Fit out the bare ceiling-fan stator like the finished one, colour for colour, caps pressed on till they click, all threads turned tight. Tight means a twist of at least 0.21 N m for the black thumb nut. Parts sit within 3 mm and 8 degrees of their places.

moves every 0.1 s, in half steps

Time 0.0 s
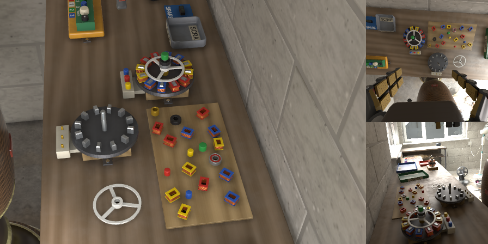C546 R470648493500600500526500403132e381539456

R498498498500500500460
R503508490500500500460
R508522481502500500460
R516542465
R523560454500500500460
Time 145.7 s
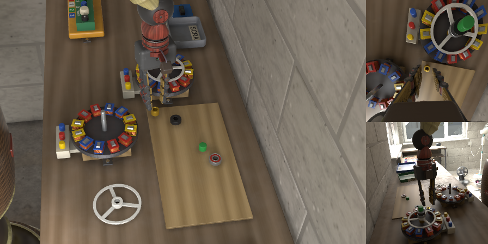C546 R492727493500600500592500539031e431574471

hold
hold
hold
hold
R498510498
R500524498
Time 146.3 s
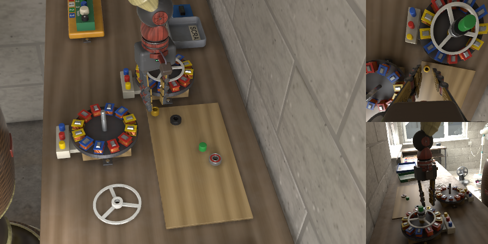C546 R492729492500600500592500539031e432575471

R498534498
R500530498500500500485
R498520498
R498510498
hold
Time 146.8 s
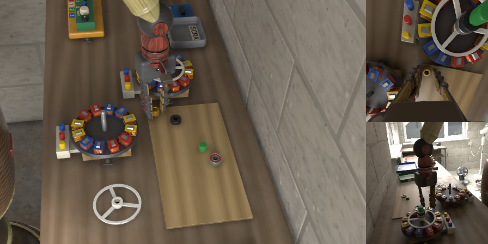C546 R492735492500600500592500539031e435579472

R498498498
hold
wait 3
R498496498500500500495
hold
hold
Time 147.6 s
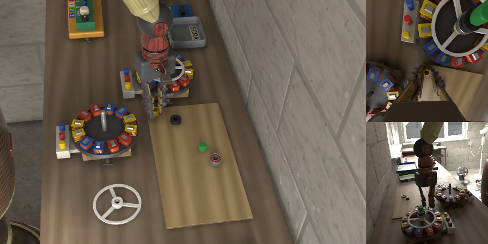C546 R492735492500600500592500539020e435579473

R500478498
R500456498
R500428498
R494416495
R480412482
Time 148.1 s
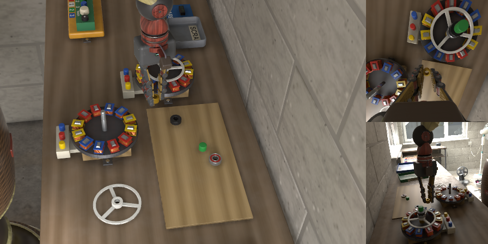C546 R491721492501600500592500539020e429572471

R461420466
R441434450
R428448440
R420462435
R420468435
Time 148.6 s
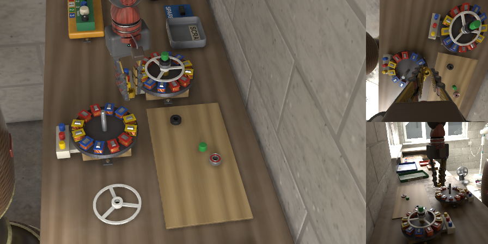C546 R475707479501600500592499539020e412558462

R424478436
R432488442
R449502454
R465510470
R482510484
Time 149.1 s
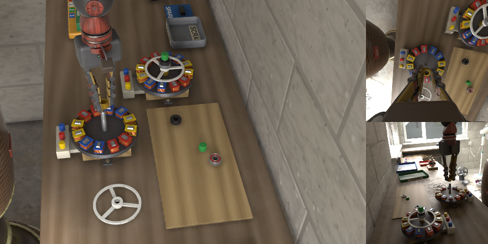C546 R462707468500600500592500539020e402553456

R491506493
hold
hold
hold
hold
hold
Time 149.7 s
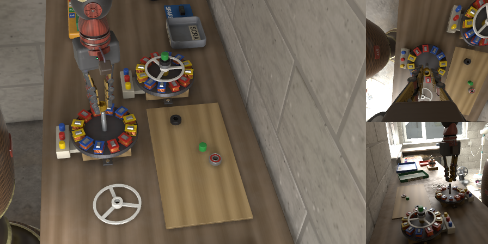C546 R461708468500600500592500539020e402553456

R500502498
R500508498
R500510498
R498508498
R498504498
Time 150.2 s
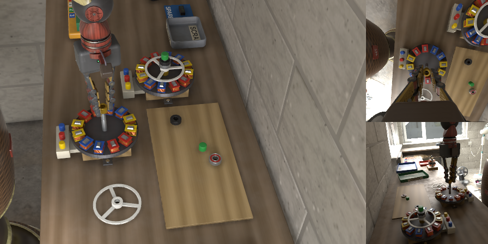C546 R461710468500600500592500539020e404554456

R498502498
hold
hold
hold
R498516498
R498534498
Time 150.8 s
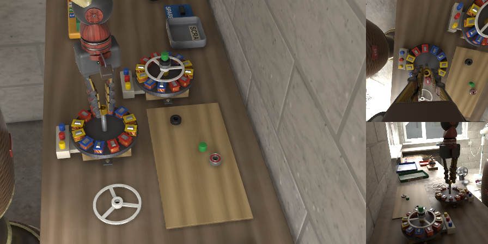C546 R461711468500600500592500539020e405555456

R498548498
R498546498
R498544498
R498542498
R498530498
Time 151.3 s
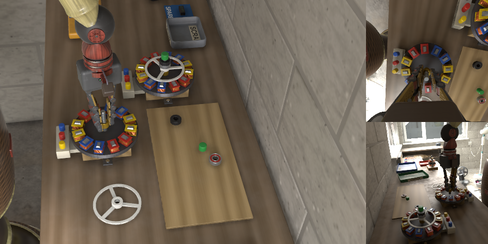C546 R461724468500600500592500539020e414562458

R498516498500500500510
R498502498500500500508
hold
hold
hold
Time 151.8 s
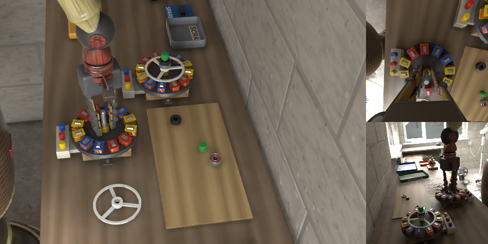C546 R461726468500600500592500539028e416563458

hold
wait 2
R498476500
R498454500
R498426498
R499414492
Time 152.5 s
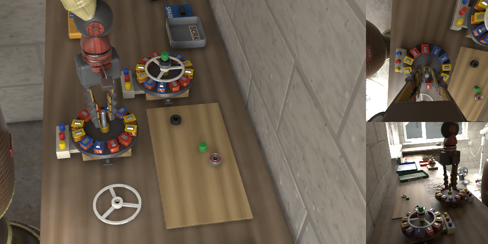C546 R461716468500600500592500539028e410558457

R507418471
R514442443502500500507
R521482414
R525514398
R526536392
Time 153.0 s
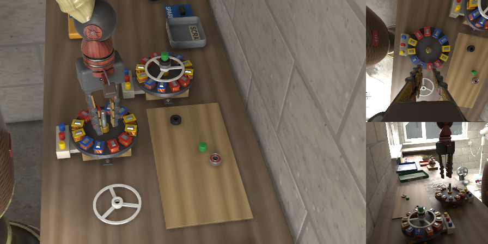C546 R466709450500600501592500539028e405554449

R525544394
R523550398
R522554404
R519556412
R516554423
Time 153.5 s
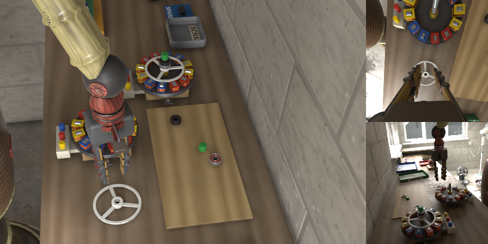C546 R471723426499600502592500539035e418563437

R512546443
R508534463
R502518482
R499506494
hold
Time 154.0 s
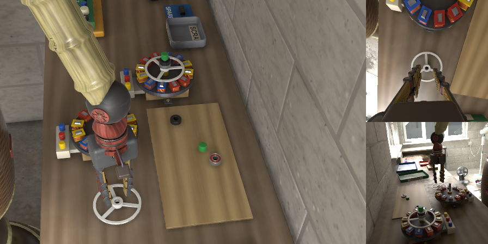C546 R473729419500600501592500539035e423569431

R498498500498500500500
hold
hold
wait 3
R498498504
hold
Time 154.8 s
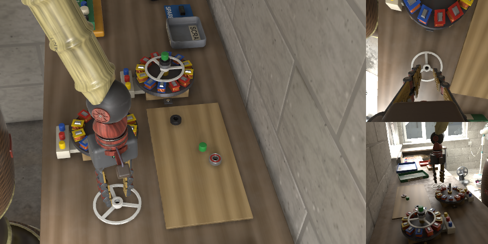C546 R473730419500600500592500539035e424569431

hold
R496496502
hold
hold
hold
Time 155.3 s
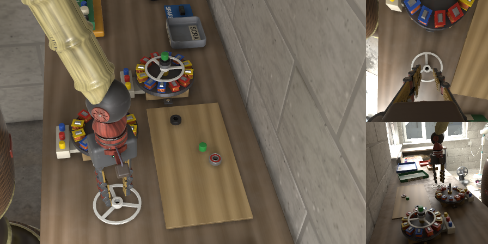C546 R473730419500600500592500539035e424569432

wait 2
R498508500
R498520500
R498528502
R498524502500500500482
R498516502
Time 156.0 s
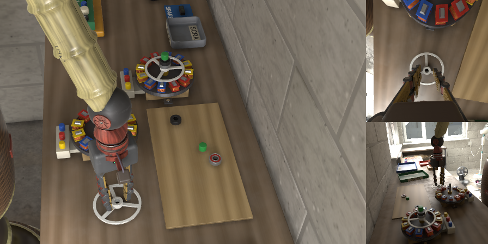C546 R473734419499600500592500539035e427572431

R498508500
hold
hold
hold
hold
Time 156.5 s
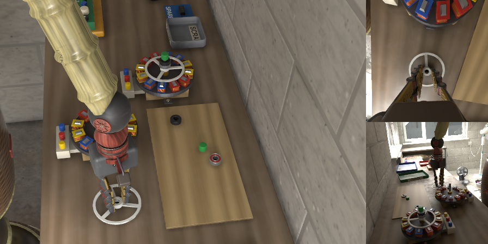C546 R473736419499600500592500539023e428573430

R498498502500500498492
hold
hold
R498476502
R498452504
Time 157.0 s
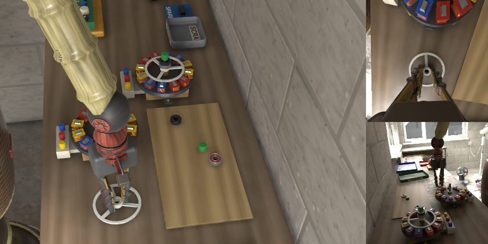C546 R473736419500600500592500539023e427573431

R497424512500498500500
R489412525500496502500
R484412555500490500500
R477422582500484500500
R473434602500482502500
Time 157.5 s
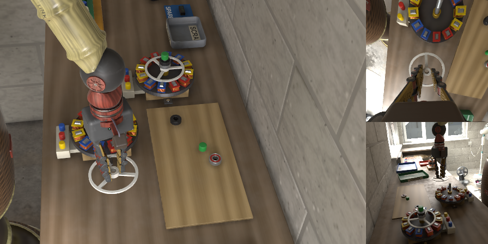C546 R471718427501600500590499543023e413559439

R471440607502482502500
R470450609502480502500
R470460611502480500500
R471476606502482500500
R472492596504484502500
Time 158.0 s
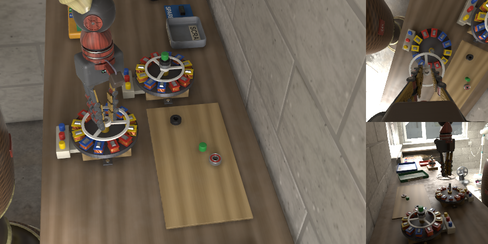C546 R464705456501600499581500558023e401552451

R478506574504490502500
R486516553502494500500
R491512527
R495504510502498500500
hold
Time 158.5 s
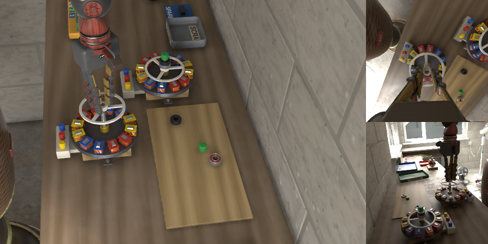C546 R461707468500600499578500563023e401553456

R498498498
hold
hold
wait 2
R498498496
hold
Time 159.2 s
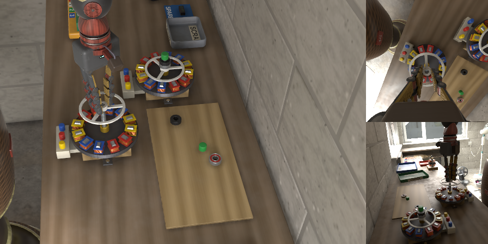C546 R461707468500600500578500563023e402553456

hold
hold
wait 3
R500504498
R500508496
R500512496
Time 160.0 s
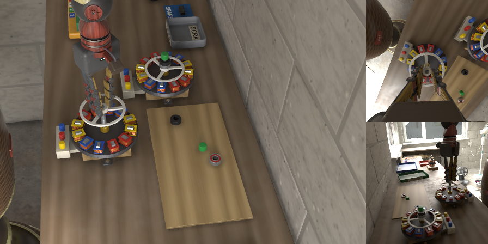C546 R461709468500600500578500563023e403553456

R500508498
R498504500
R498500500
R498498498
hold
hold
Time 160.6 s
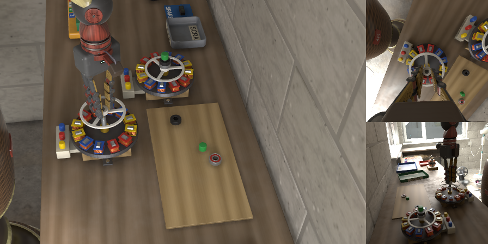C546 R461710468500600500578500563023e404554456

hold
R498518498
R498538498
R498552498
R498548498
R498534498
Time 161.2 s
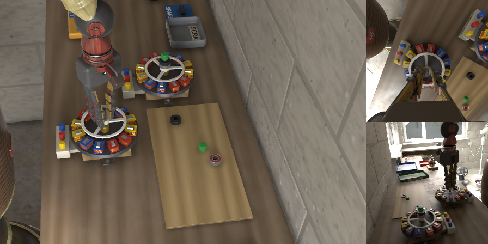C546 R462720468500600500578500563023e411559457

R498516498500502498510
R498504500500502500509
R498500500500500500500
hold
hold
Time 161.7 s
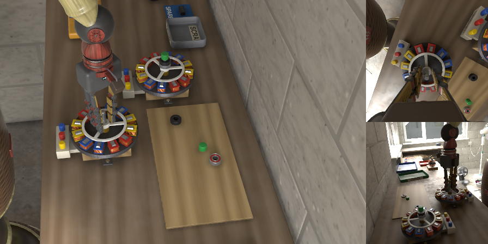C546 R461722468500600500578500563033e413561458

R498498498
hold
hold
R498476498
R498452498
R502424498
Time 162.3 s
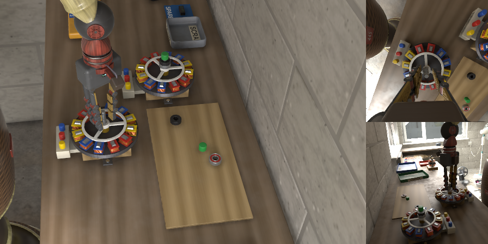C546 R462718468500600500578500563032e410558457

R506416497500498500508
R545438489500494500500
R587474479500488502500
R613508474500484502500
R619522474500482500500
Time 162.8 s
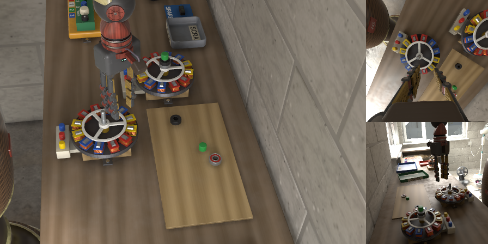C546 R476707465500600500573500568040e412557455

R611528474500482500500
R607528473500482498500
R605532473500482496500
R605536475500480496500
R607538475500480498500
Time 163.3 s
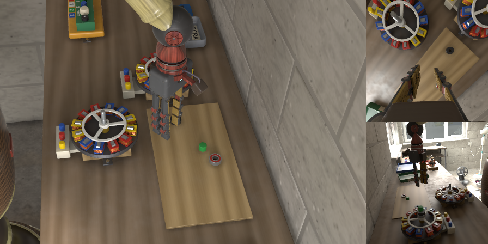C546 R504716458499600500562500579040e433570452

R607540477500482498500
R597542478500484498500
R584538481498486496500
R564530485498490496500
R545522491500494496500
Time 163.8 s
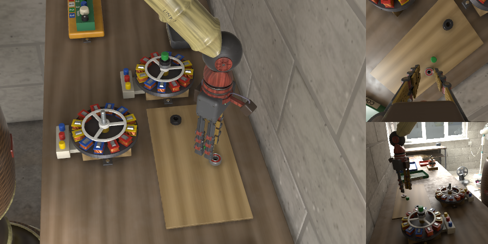C546 R527727453499600500551501586040e449586450

R523512494
R508502499
hold
hold
hold
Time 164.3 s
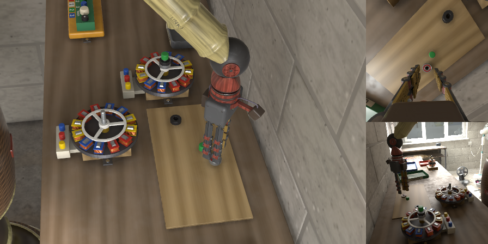C546 R531728452500600501550500587040e451589449

R498498500
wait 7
R498496502
hold
hold
hold
hold
hold
hold
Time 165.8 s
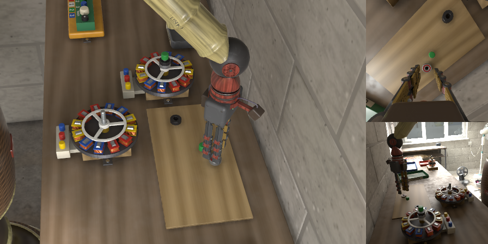C546 R531728452500600501550500587040e451589449

R496508502
R496520502
R496530500
R500526500500500500484
R498518500
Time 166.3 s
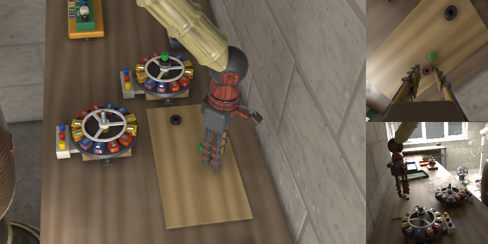C546 R531735452500600501550500587040e453593449

R498508500
hold
hold
hold
hold
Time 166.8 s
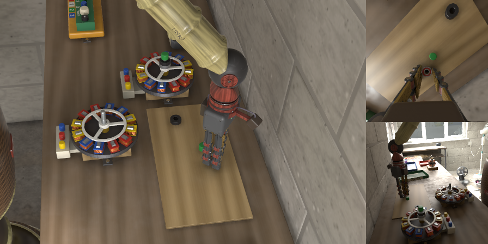C546 R531736452500600501550500587030e454594449

R498496502498500500494
hold
hold
hold
R498478500
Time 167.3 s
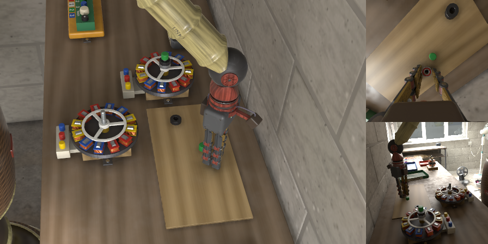C546 R531735452500600500550500587030e454594450

R494458499
R471442505
R440442512
R418444517
R407446520
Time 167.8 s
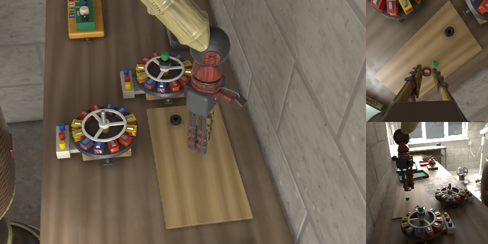C546 R521724454501600500550500587030e444581451

R403450522
R403454522
R401456522
R399458522
R397460521
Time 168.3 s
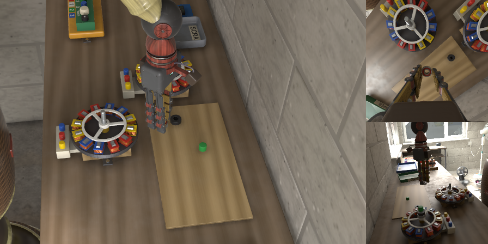C546 R494712460501600500550500587030e426565453

R397464521
R397468521
R397472521
R403482520
R412492517
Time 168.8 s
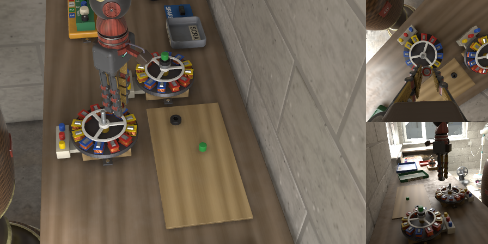C546 R469706466501600499550500587030e407554455

R432504513
R455512507
R477512504
hold
R498498500
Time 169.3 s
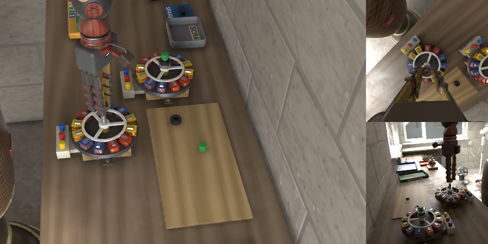C546 R461708468500600500550501587030e402553456

hold
hold
hold
hold
R500498496
hold
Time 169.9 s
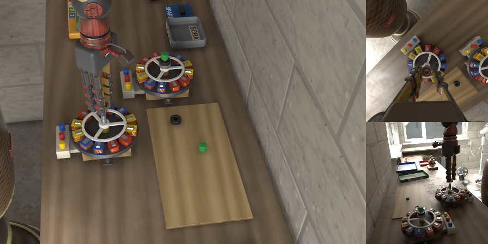C546 R461708468500600500550500587030e402553456

R498498496
hold
hold
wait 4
R500502498
R500508498
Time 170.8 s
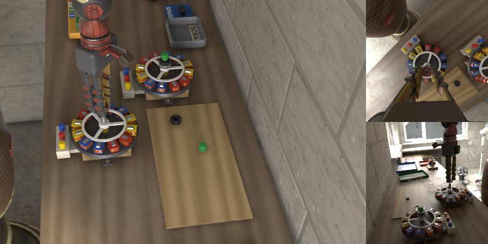C546 R461709468500600500550500587030e402553456

R500510498
R498508500
R498504500
hold
R498498498
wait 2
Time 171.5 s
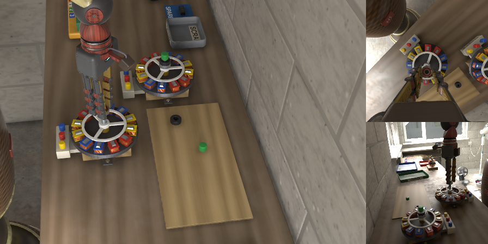C546 R461711468500600500550500587030e404554456

R500512498
R500526498
R498536498
R498534498
R498524498
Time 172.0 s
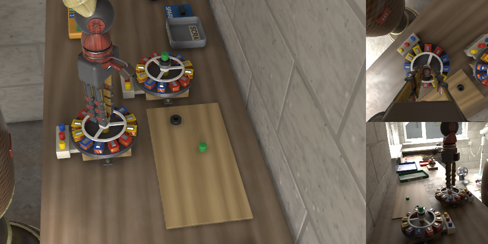C546 R462717468500600500550501587030e409558457

R498512498500500498510
R498502498500500498509
hold
hold
hold
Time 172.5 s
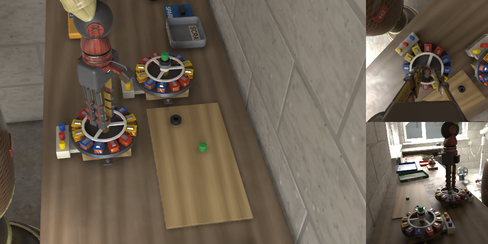C546 R461719468500600500550500587036e411559457

hold
hold
hold
R498476498
R500454500
R512430503
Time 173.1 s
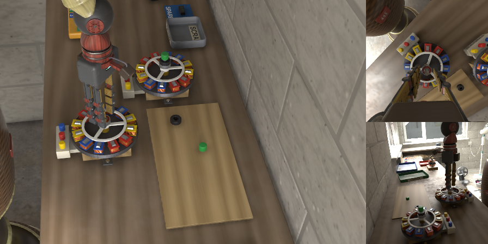C546 R462715468501600500550500587039e407557457

R525428511502498502500
R562456525502494502500
R593494536500492500500
R610526544500492500500
R608536544500492500500
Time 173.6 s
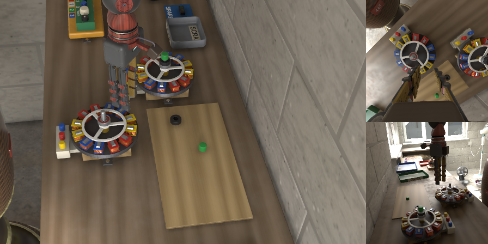C546 R479708475500600500546500589039e414558459

R600544541500492500500
R595548538500490498500
R583556533502492496500
R569560527502492496500
R548554519
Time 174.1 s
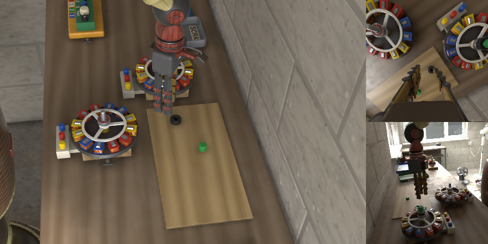C546 R500721483499600500540501592039e435574466

R529542511
R512522503
R502506498
R500498498
hold
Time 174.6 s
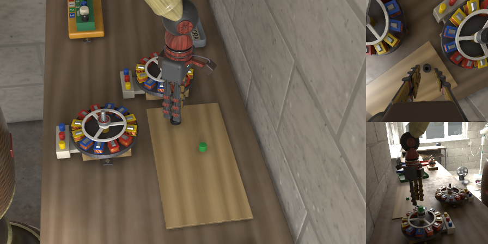C546 R506728486500600500538500592039e439579467

hold
hold
hold
hold
hold
R498510498
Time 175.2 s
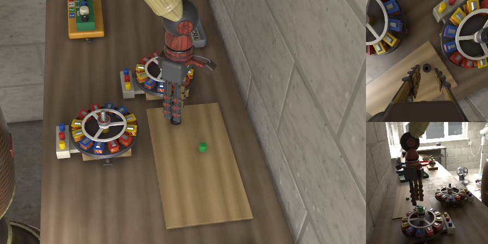C546 R506729486500600500538500592039e439579467

R498522498
R496530498
R498524498500498500480
R498516498
R498508498
